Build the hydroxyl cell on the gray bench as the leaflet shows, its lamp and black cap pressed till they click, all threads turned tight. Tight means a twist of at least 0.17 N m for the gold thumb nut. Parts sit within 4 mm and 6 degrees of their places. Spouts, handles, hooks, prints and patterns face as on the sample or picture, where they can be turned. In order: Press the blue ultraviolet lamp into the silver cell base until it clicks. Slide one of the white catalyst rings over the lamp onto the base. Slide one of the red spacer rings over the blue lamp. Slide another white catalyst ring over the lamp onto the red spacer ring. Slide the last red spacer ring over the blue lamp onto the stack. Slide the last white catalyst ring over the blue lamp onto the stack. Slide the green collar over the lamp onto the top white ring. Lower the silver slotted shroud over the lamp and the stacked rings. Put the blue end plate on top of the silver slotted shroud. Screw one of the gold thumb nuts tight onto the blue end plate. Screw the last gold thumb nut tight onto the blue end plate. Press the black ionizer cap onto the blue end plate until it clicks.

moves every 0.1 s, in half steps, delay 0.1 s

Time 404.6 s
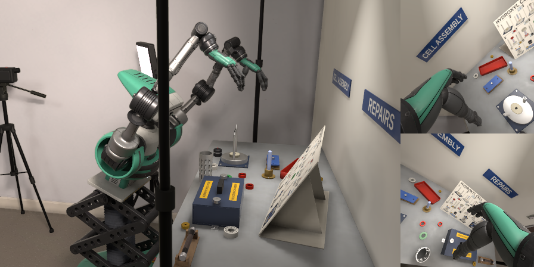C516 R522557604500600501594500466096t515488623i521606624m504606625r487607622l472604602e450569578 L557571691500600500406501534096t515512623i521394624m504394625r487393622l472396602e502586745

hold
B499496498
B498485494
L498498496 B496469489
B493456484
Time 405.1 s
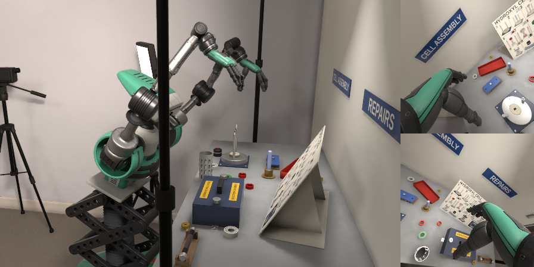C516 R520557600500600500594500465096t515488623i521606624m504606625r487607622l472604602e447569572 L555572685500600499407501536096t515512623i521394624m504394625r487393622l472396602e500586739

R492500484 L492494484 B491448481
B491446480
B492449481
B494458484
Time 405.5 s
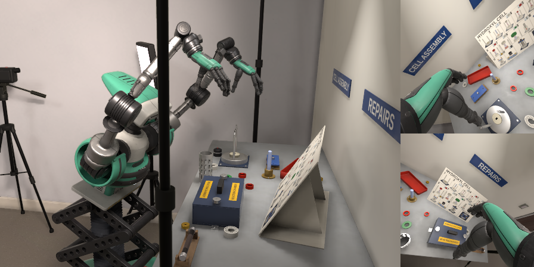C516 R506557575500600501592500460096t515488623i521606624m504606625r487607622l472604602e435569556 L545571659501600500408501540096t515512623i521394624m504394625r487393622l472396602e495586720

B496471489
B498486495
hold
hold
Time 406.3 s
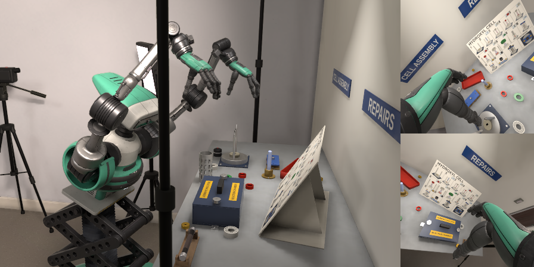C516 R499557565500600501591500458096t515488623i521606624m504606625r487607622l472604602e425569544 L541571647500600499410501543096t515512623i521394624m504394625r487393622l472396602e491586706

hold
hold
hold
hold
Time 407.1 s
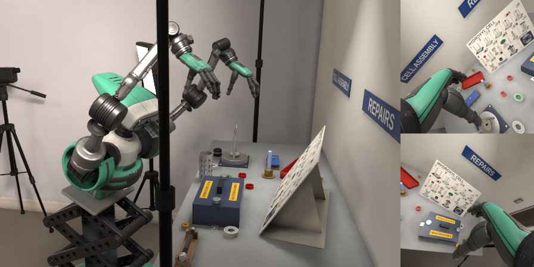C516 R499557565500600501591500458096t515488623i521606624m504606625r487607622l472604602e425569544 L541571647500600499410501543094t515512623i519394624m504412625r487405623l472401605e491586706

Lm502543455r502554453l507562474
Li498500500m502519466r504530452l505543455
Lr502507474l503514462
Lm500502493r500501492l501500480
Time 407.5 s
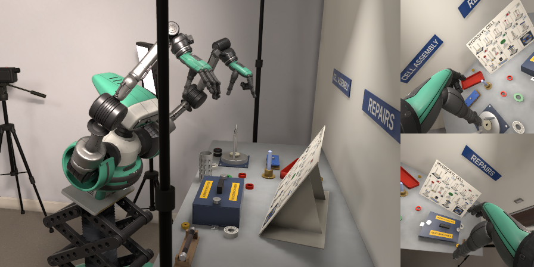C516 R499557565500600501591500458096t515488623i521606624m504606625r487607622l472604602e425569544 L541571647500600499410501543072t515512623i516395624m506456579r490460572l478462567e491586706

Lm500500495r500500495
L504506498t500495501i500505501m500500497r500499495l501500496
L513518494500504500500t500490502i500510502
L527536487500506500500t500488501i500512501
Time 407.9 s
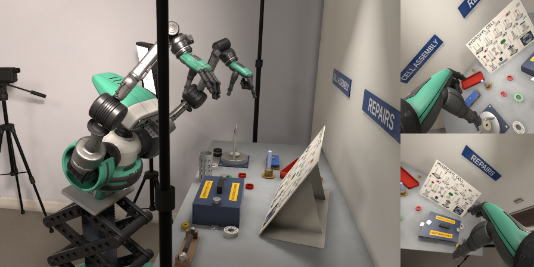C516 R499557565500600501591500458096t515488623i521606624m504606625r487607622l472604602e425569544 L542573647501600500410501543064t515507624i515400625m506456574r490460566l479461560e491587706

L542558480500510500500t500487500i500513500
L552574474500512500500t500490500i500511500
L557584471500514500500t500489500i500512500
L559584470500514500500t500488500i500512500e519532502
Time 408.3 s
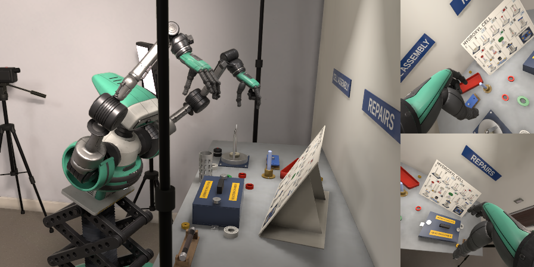C516 R499557565500600501591500458096t515488623i521606624m504606625r487607622l472604602e425569544 L551586642500600500414500550042t515493625i515416626m506456574r490460566l479461559e495594707

L559586470500514500500t500489500i500512500
L559586470500514500500t500490500i500510500
L559588470500514500500t500491500i500505500
L557584471500512500500t500499499i500504499
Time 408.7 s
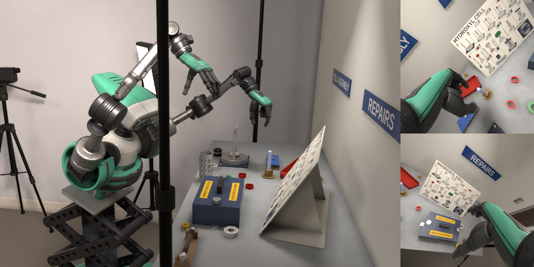C516 R499557565500600501591500458096t515488623i521606624m504606625r487607622l472604602e425569544 L564604635500600500419500559022t515480625i516429626m506456574r490460566l479461559e500600705

L552582474499512498500t501487497i502517496m500500498r500500498l500500499
L539572480499510498500t500498500i499501500m499500500r499500500l500500501e511522495
L522556490t501488498i501509498m500500499r500500499l500500499
L505534497t499504501i498492502m500500501r500500501l500500501
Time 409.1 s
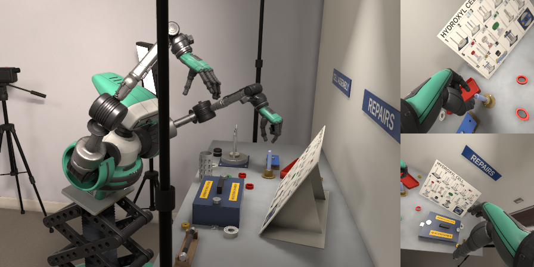C516 R499557564500600501591500458096t515488623i521606624m504606625r487607622l472604602e425569544 L572618631500600501423500564012t516473624i516436624m506456574r490460565l479461559e502604704

L498516501i499494501
Lt499506501
hold
hold
hold
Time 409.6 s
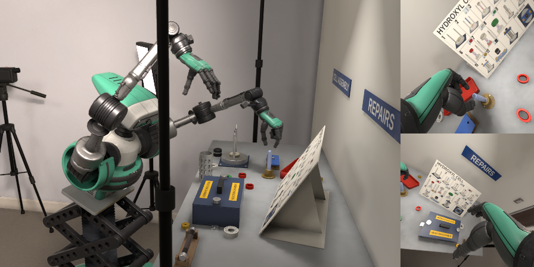C516 R499557565500600501591500458096t515488623i521606624m504606625r487607622l472604602e425569544 L572621631500600500423500564018t515476624i515430625m506456574r490460566l479461560e502606705

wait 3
L500498500
hold
hold
L500508500
L500520500
L500530500
L500532500
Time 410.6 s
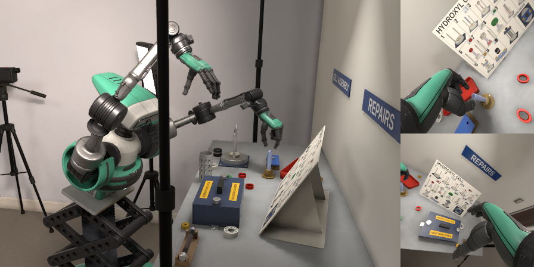C516 R499557565500600501591500458096t515488623i521606624m504606625r487607622l472604602e425569544 L572623631500600500423500564018t515476624i515430625m506456574r490460566l479461560e502607706

L500528500
L498522501t500498500i500502500
L498512501t500495500i500504500
L500504500500498500500i500504500
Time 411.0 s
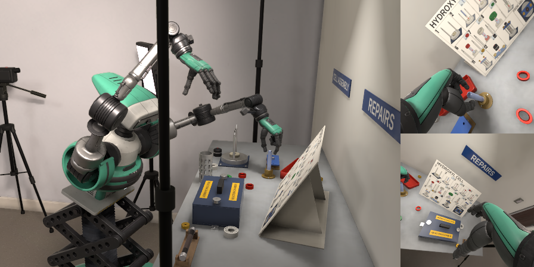C516 R499557565500600501591500458096t515488623i521606624m504606625r487607622l472604602e425569544 L572629631500600500423500564016t515475624i515431625m506456574r490460566l479461560e502609707

Lt500496500i500505500
L500498500500500500500t500497500i500505500
L498498501500502500500t500497500i500505500
Lt500497500i500505500
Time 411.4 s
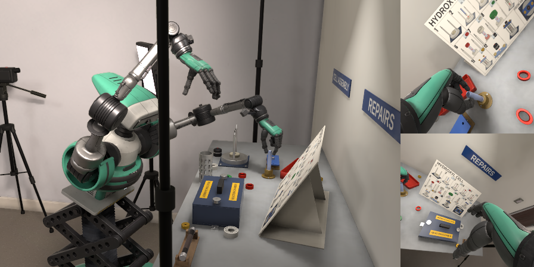C516 R499557565500600501591500458096t515488623i521606624m504606625r487607622l472604602e425569544 L572629631500600500422500563009t515470624i515436625m506457574r490460566l479461560e502609707

Lt500497500i501505500
Lt500501500i500501500
Lt500496499i500504498m500500499r500500499l500500499
Lt501491498i501508497m500500497r500500497l500500497
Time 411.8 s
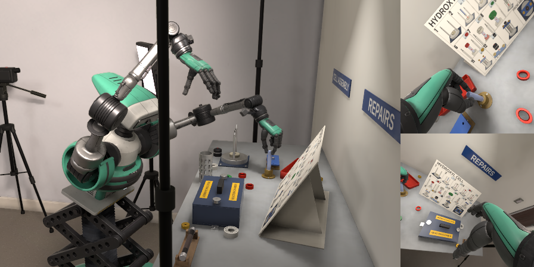C516 R499557565500600501591500458096t515488623i521606624m504606625r487607622l472604602e425569544 L572629631500600500423500564006t515469624i516440626m506457574r490460566l479461560e502609707

Lt501490497i502509497l501500497
L500492500t501490497m500500497r500500497
L500480500i501509497m500500497r500500497l501499498
L499464498m500500497l500500498
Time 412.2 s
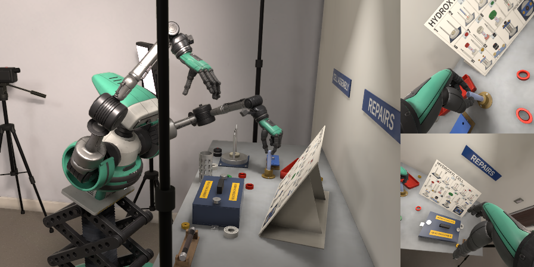C516 R499557565500600501591500458096t515488623i521606624m504606625r487607622l472604602e425569544 L572629631500600500423500564004t515468624i516441625m506456571r490460563l479461557e502609707

L497450499m500500497r500500497l500500498
L497448499m500500497r500500497l500500498
L500458500e497478488
L500474500m500500497r500499497l500499498
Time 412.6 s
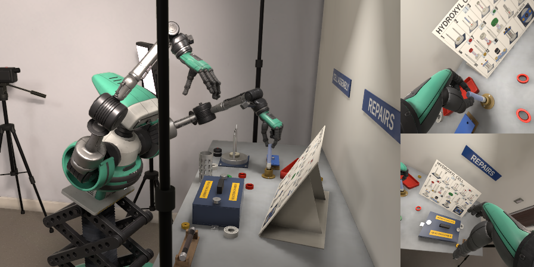C516 R499557565500600501591500458096t515488623i521606624m504606625r487607622l472604602e425569544 L572619631500600500423500564004t515468624i516441625m506456567r490460559l479460554e503605704

L500488500
Lm500500497l500499498
Lm500499498r499499499
hold
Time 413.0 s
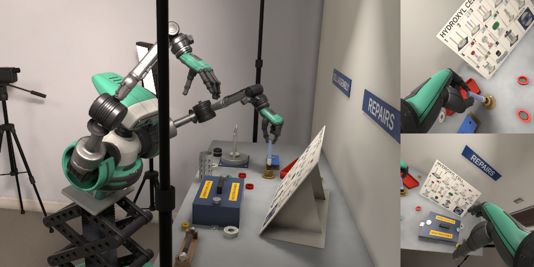C516 R499557565500600501591500458096t515488623i521606624m504606625r487607622l472604602e425569544 L572617631500600500423500564004t515468624i516441625m506455563r490459557l478459551e502604703

L498498501
Lr500498499l500499499
L497498504
L490498516500506500500
L479498530500514500500
L463496553498524501500
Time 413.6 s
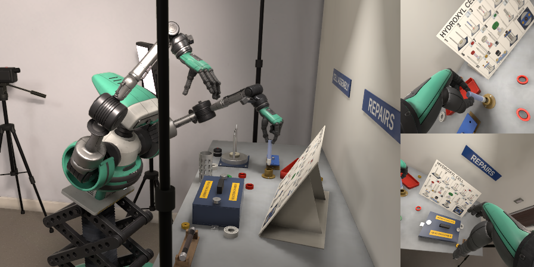C516 R499557564500600501591500458096t515488623i521606624m504606625r487607622l472604602e425569544 L571617633500600500425500566005t515468624i516441625m506455563r490457556l478458550e501605706

L451494569498532501500
L443494582500536500500
L440494583500538500500
L438494584499540503500
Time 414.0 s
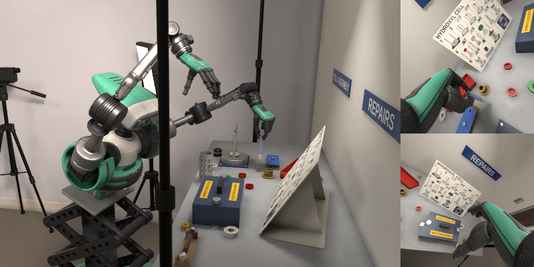C516 R499557565500600501591500458096t515488623i521606624m504606625r487607622l472604602e425569544 L561616647501600500441501580005t515468624i516441625m506455563r490457556l478458550e495611719

L438494584499540503500
L438496584501540502500
L438496584501540502500
L440494583501538502500
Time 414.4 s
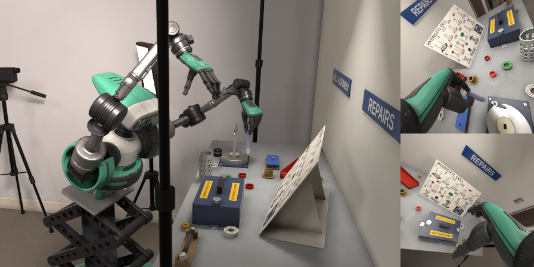C516 R499557565500600501591500458096t515488623i521606624m504606625r487607622l472604602e425569544 L551616662501600500461501592005t515468624i516441625m506455563r490457556l478458550e489615727

L445498576501536502500
L462510551501524502500
L480522527501514502500
L493518508
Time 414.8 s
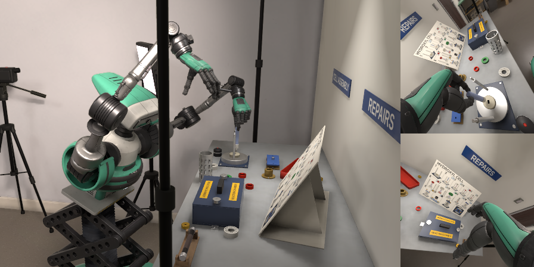C516 R499557565500600501591500458096t515488623i521606624m504606625r487607622l472604602e425569544 L540616676501600500483501599005t515468624i516441625m506455563r490457556l478458550e483619733

L499508503
hold
hold
hold
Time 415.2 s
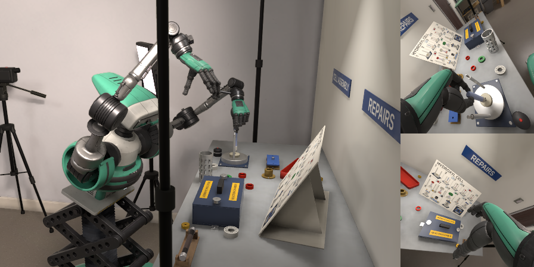C516 R499557565500600501591500458096t515488623i521606624m504606625r487607622l472604602e425569544 L540619678500600500486500599005t515468624i516441625m506455563r490457556l478458550e482620734

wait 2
L496504495500504500500
L494508492502508499500
L495512494
L499510498
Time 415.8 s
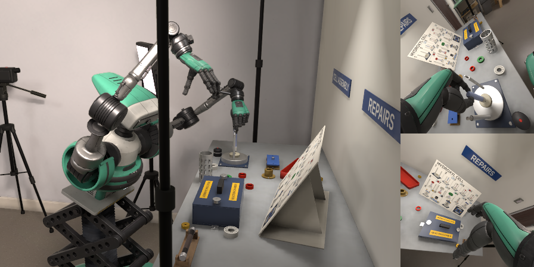C516 R499557565500600501591500458096t515488623i521606624m504606625r487607622l472604602e425569544 L539620677501600501489499599005t515468624i516441625m506455563r490457556l478458550e482620734

L500510500
L498508501
L498506501
hold
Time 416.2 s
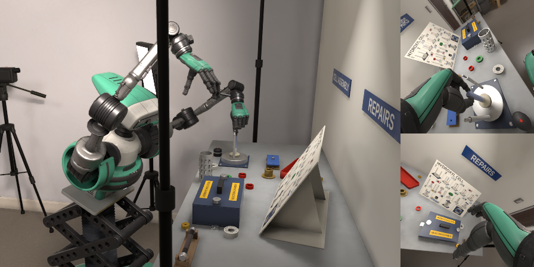C516 R499557565500600501591500458096t515488623i521606624m504606625r487607622l472604602e425569544 L539622676501600501489499599005t515467624i516441625m506455563r490457556l478458550e481621735

hold
hold
L500504500t501484495i503516495r500500501l501501501
L501512502t502475490i504524489m500500501
L501518502t503473489i505526488l500500501
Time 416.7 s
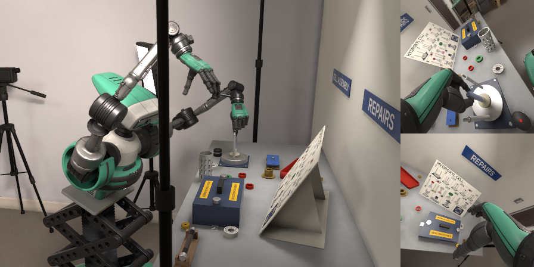C516 R499557565500600501591500458096t515488623i521606624m504606625r487607622l472604602e425569544 L539623676501600501489499599004t515467624i516441625m506455563r490457556l478459551e481621735

L501520502i503526488m500500499
L503524501m500500499r500500499
L505528502l500500499
L503528501501502502500i504526488
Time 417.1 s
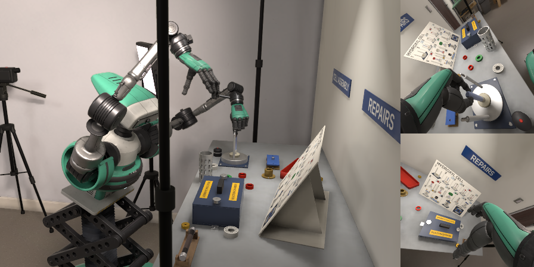C516 R498557565500600501591500458096t515488623i521606624m504606625r487607622l472604602e425569544 L539624677502600500489500599003t514467624i517442625m506455563r490457556l478458551e480622736

hold
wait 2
L504524500t506467485i506532483
L504528500t506466484i506533482
Lt506465483i506533481
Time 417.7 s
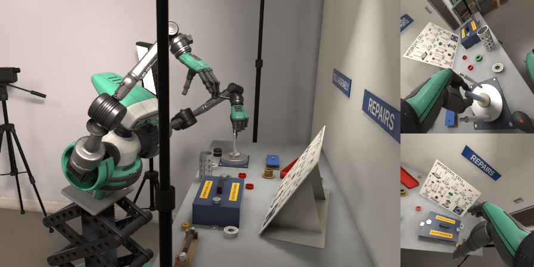C516 R498557564500600501591500458096t515488623i521606624m504606625r487607622l472604602e425569544 L539625677502600500489500599003t513467624i516443625m506455563r490457556l478458551e480622736

L505528502
hold
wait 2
L503518501
L503508501
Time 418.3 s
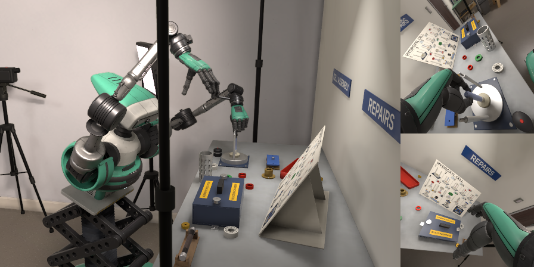C516 R498557564500600501591500458096t515488623i521606624m504606625r487607622l472604602e425569544 L539625677502600500489500599003t513467623i517443624m506455563r490457556l478458551e479622736

L500500500
L500494500
L497494499
L497494499
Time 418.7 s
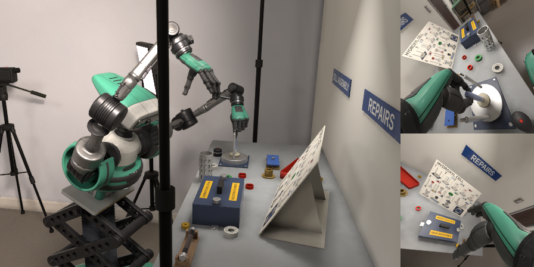C516 R499557565500600501591500458096t515488623i521606624m504606625r487607622l472604602e425569544 L539625677501600501489499599003t513467624i517443624m506455563r490457556l478458551e480622735

hold
hold
R486506489500496500500 Lt504472489i504525488
R472514478500490500500 L498494501500498500500t501490497i501509497
R453524460500484500500 Lt500501500i500499500
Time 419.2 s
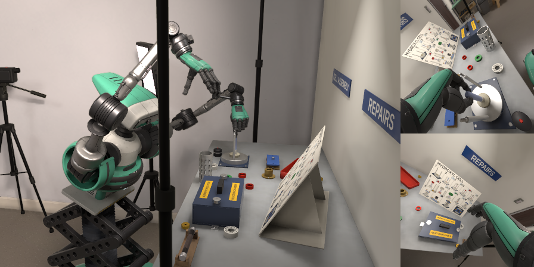C516 R498557564500600501591500459096t515488623i521606624m504606625r487607622l472604602e424570543 L539625677501600500489500599003t513467624i517443625m506455563r490457556l478458551e480622735

R440532447500480500500 L499492498502500499500t500501500
R429538438500476500500 L499478498t500502500i500499500
R426540435501472502500 L499460498500500500500t501500500i500501500
R424540436501472502500 L500440500500490504500t501503499i500498499
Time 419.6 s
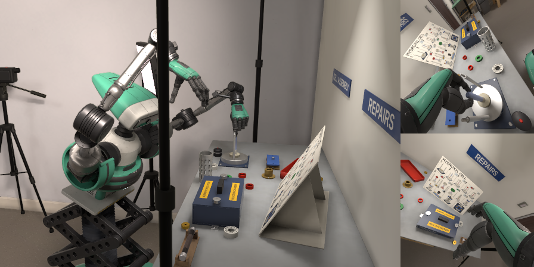C516 R485564553501600500596499474096t515488623i521606624m504606625r487607622l472604602e412579523 L539621676501600501489499599007t513470624i517440625m506455563r490457556l478458551e482620734

R425538438499472503500 L503430501498480510500t501508500i499490500m500499503r500501502l500501501
R428536441498474501500 L513438500497470512500t501513500i499484500m500500505r500502506l501502505
R434534445501476502500 L525454502495466513500t501516501i499481501m500501508r500501505l501501504
R449526458501482502500 L544480504493464512500m500502507r500501503l501501506
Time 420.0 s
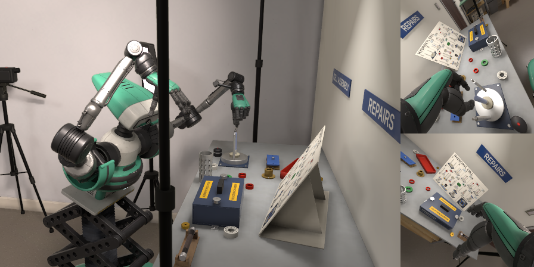C516 R470572541501600500600499492096t515488623i521606624m504606625r487607622l472604602e400591512 L540609676495600498474500597023t514480624i516429625m506455567r490459560l478460554e486616730

R467516471501488502500e466526483 L560500505491464513500t501506500m500501505r500502503
R485508487 L571514505490464511500m500500503r500502504l500501504
L575516505490464511500r500501503l500500502
L575516505490462511500m500500501
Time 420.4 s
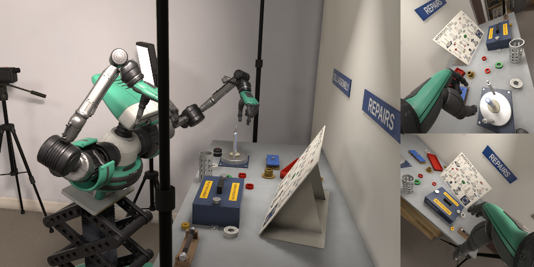C516 R464575536500600500600500500096t515488623i521606624m504606625r487607622l472604602e396594509 L552608677487599489451503587035t515488624i515419626m506456573r490461564l478461559e490615726

L573516505488462512500r500499501e516492482
L572516504487462510500r500499501e514490482
L572516504489462510500
L572518504489462510500
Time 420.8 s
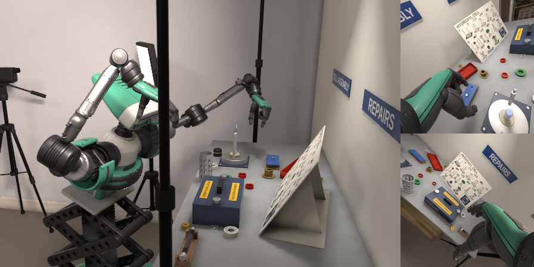C516 R464575536500600500600500500096t515488623i521606624m504606625r487607622l472604602e396594509 L567611677482596477430504571035t515488624i515419626m506456574r490460565l478461559e494613721

L572518504489462510500
L571520506489462510500
L571524505488462508500
R498500501 L569526505486462507500
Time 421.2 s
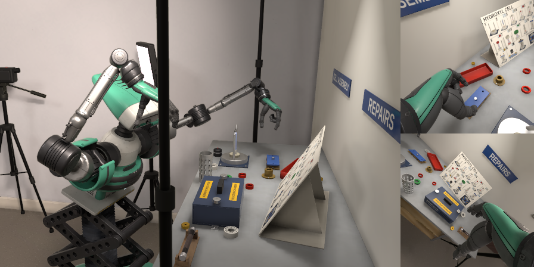C516 R464575536500600500600500500096t515488623i521606624m504606625r487607622l472604602e396594510 L580614677482592466415503553035t515488624i515419626m506456574r490460566l478461559e497612717

R498500501500498500500 L568530504485460505500
L566532504486460502500
L563536503486462502500
L560538505485462501500
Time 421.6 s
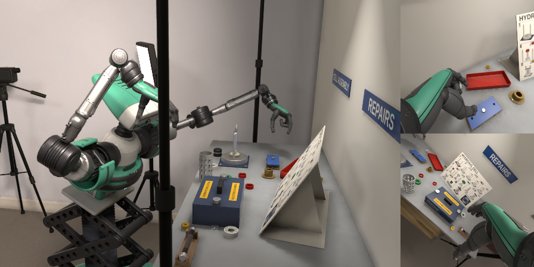C516 R464575536500600500600500500096t515488623i521606624m504606625r487607622l472604602e396594509 L595621677490587451403502525035t515488624i515419626m506456574r490460566l478461559e501614712

L559542503485462501500
L557544504484462499500
L557544504484462499500
L555544505484462499500e503514496
